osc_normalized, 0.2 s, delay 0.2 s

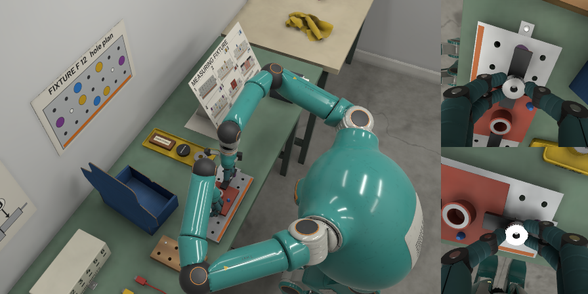R 422 47 81, 0 0 -100, 32 -95 0, 20, tips 0 -19 145, 12 19 146, -12 19 146. L 424 205 80, 0 1 -100, 97 22 0, 21, tips 0 20 145, 12 -18 147, -12 -18 146. Base. Camera 81 766 1272, 28 -54 -79, -89 -45 -1

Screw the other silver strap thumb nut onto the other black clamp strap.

[0.000, 0.000, 0.000, 0.000, 0.000, 0.000, 0.91, 0.000, 0.000, 0.000, 0.000, 0.000, 0.000, 0.000, 0.000, 0.000, -0.004, -0.006, 0.001, -0.004, 0.000, -0.647, 0.90, 0.000, 0.000, 0.000, 0.000, 0.000, 0.000, 0.000, 0.000, 0.000, 0.000, 0.000, 0.000]
